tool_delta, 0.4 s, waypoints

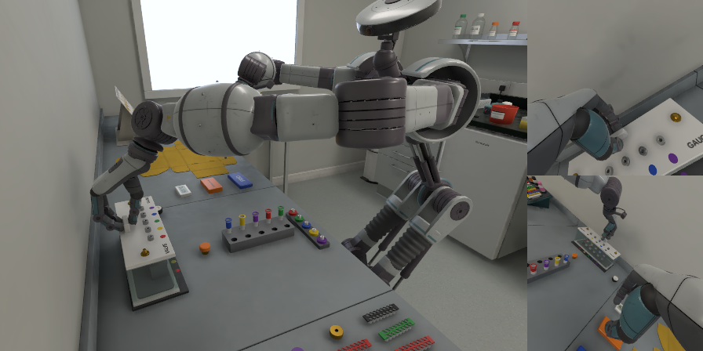R -114 328 1079, 0 100 0, -76 0 -65, 22, tips 21 29 153, 23 87 155, 9 54 93. L -332 404 654, 6 100 2, 89 -6 46, 10, tips 22 -43 153, 34 -73 154, 9 -73 154. Base. Camera 544, 0 40 92, 100 -1 0

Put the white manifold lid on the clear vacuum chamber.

R581486546500500509501t500500500i499500500m500500500 L500500502500500500515t500510500i500490500m500491500 B500500500
